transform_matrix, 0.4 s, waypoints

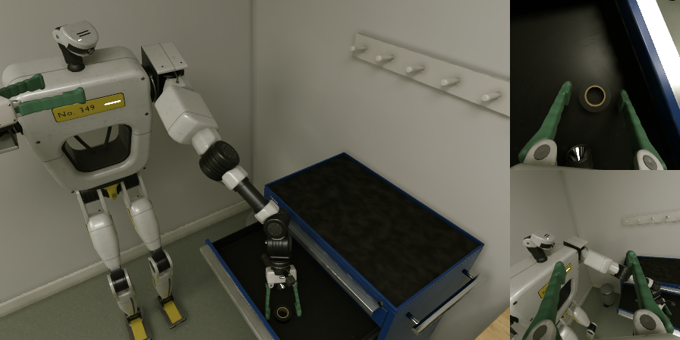R 414 -79 1582, -45 89 -10, 89 45 -1, 124. L 728 337 777, 44 -22 -87, -44 -90 0, 94. Camera 1234 -105 1891, -67 43 -60, 54 84 0
right matrix: -0.033 0.892 -0.451 0.414 0.097 0.452 0.887 -0.079 0.995 -0.014 -0.102 1.582; gripper: 0.124
left matrix: 0.780 -0.442 0.442 0.728 -0.385 -0.897 -0.219 0.337 0.494 0.000 -0.870 0.777; gripper: 0.094

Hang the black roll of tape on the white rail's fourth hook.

left matrix: 0.780 -0.442 0.443 0.729 -0.384 -0.897 -0.220 0.338 0.494 0.002 -0.869 0.777; gripper: 0.055
